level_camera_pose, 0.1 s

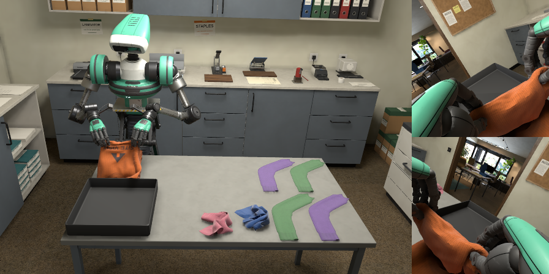R -478 831 1598, 36 90 -24, 27 -35 -90, 1, tips 21 43 122, 22 61 126, 4 58 125, -12 64 120, -27 55 109. L -341 831 1605, -26 91 -32, 13 36 92, 3, tips 13 -43 122, 18 -61 126, 4 -60 126, -13 -52 122, -28 -53 109. Base. Camera 1012, 1 44 90, 100 -3 0
R381708650536590476527465410001t500500500i500500500m500500500r500500500l500500500 L415708651474591468513536592003t500500500i500500500m500500500r500500500l500500500 B500500500

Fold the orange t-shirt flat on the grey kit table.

R380712653537589472527461412000t498522489i498481493m500493497r500501500 L415712655473590465512540591000t506477489i501521492m500510495r500499500
